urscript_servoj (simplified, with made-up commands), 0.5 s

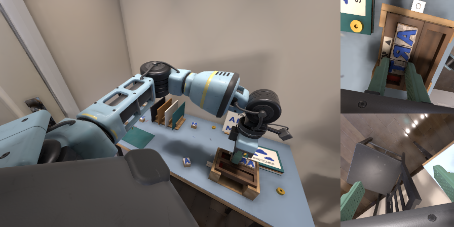R joints 158 43 -89 109 -53 106 -108, 388 -190 324, 0 0 -100, 0 100 0, 110. L joints 131 38 -100 102 -82 85 1, 512 172 86, 1 1 -100, -89 -47 -1, 26. Torso joints 375. Base. Head 57 35. Camera 173 74 454, 44 69 -57, 84 -54 0
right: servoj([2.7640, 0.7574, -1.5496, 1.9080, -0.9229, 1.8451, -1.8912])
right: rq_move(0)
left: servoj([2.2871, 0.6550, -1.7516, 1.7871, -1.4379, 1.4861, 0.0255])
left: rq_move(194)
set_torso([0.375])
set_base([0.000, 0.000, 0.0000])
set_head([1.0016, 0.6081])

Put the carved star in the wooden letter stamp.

left: servoj([2.2985, 0.6572, -1.7379, 1.7793, -1.4166, 1.5018, 0.0162])
left: rq_move(159)
set_base([0.000, 0.000, 0.0001])
set_head([0.9996, 0.6084])
